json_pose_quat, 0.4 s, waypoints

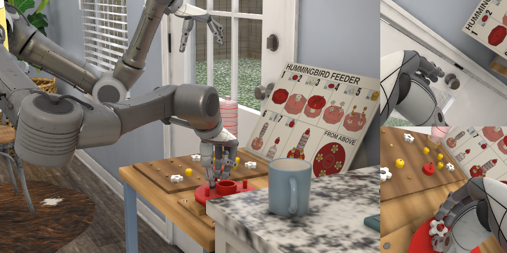R 605 -309 57, 0 0 -100, 70 72 0, 25, tips 15 28 134, 26 70 135, 7 69 135, -11 47 60. L 698 212 312, 18 27 -95, -98 3 -18, 104, tips 9 10 133, 25 -112 135, 6 -113 135, -11 -113 131. Base. Camera 273 -1521 508, 21 95 -25, 98 -22 -1
{"right": {"position": [0.605, -0.309, 0.057], "rotation": [0.001, 0.376, 0.927, 0.001], "gripper": 0.025, "thumb": [0.015, 0.028, 0.134], "index": [0.026, 0.070, 0.135], "middle": [0.007, 0.069, 0.135], "ring": [-0.011, 0.047, 0.060]}, "left": {"position": [0.698, 0.212, 0.312], "rotation": [0.161, -0.695, 0.701, 0.030], "gripper": 0.104, "thumb": [0.009, 0.010, 0.133], "index": [0.025, -0.112, 0.135], "middle": [0.006, -0.113, 0.135], "ring": [-0.011, -0.113, 0.131]}, "base": [0.000, 0.000, 0.000]}

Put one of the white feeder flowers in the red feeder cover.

{"right": {"position": [0.605, -0.309, 0.058], "gripper": 0.026, "thumb": [0.015, 0.027, 0.134], "index": [0.026, 0.071, 0.135], "middle": [0.007, 0.070, 0.135], "ring": [-0.011, 0.046, 0.060]}, "left": {"position": [0.699, 0.212, 0.312]}}
